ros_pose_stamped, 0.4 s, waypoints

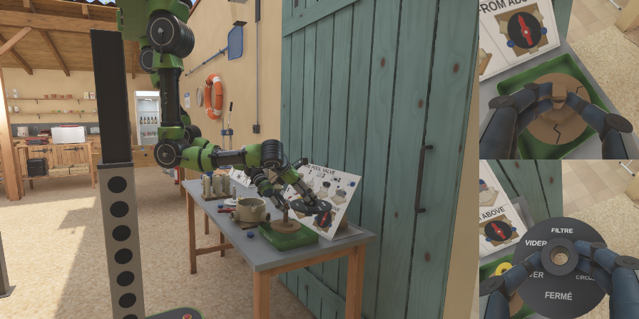R 508 -403 1036, 63 -22 -75, -32 -95 0, 36, tips 0 -26 145, 12 27 146, -12 27 146. L 517 -232 932, 55 -37 -75, -56 -83 0, 12, tips 0 15 145, 12 -14 146, -12 -14 146. Base. Camera -73 -1150 1329, 38 91 -17, 92 -39 -1
right_pose: {position: {x: 0.5081, y: -0.4028, z: 1.0364}, orientation: {x: 0.922, y: -0.153, z: 0.350, w: 0.061}}
right_gripper: {position: 0.0361}
right_thumb: {thumb_x: 0.0000, thumb_y: -0.0265, thumb_z: 0.1451}
right_index: {index_x: 0.0115, index_y: 0.0269, index_z: 0.1464}
right_middle: {middle_x: -0.0115, middle_y: 0.0266, middle_z: 0.1464}
left_pose: {position: {x: 0.5168, y: -0.2320, z: 0.9321}, orientation: {x: 0.894, y: -0.272, z: 0.341, w: 0.104}}
left_gripper: {position: 0.0117}
left_thumb: {thumb_x: 0.0000, thumb_y: 0.0147, thumb_z: 0.1447}
left_index: {index_x: 0.0115, index_y: -0.0140, index_z: 0.1463}
left_middle: {middle_x: -0.0115, middle_y: -0.0140, middle_z: 0.1461}
base: {forward: 0.0000, left: 0.0000, turn_left: 0.000}

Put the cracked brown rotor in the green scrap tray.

right_pose: {position: {x: 0.5081, y: -0.4029, z: 1.0368}, orientation: {x: 0.922, y: -0.153, z: 0.350, w: 0.061}}
right_gripper: {position: 0.0214}
right_thumb: {thumb_x: 0.0000, thumb_y: -0.0104, thumb_z: 0.1401}
right_index: {index_x: 0.0115, index_y: 0.0132, index_z: 0.1425}
right_middle: {middle_x: -0.0115, middle_y: 0.0129, middle_z: 0.1426}
left_pose: {position: {x: 0.5167, y: -0.2307, z: 0.8860}, orientation: {x: 0.894, y: -0.271, z: 0.341, w: 0.103}}
left_gripper: {position: 0.0000}
left_thumb: {thumb_x: 0.0000, thumb_y: -0.0003, thumb_z: 0.1385}
left_index: {index_x: 0.0115, index_y: -0.0019, index_z: 0.1415}
left_middle: {middle_x: -0.0115, middle_y: -0.0025, middle_z: 0.1416}
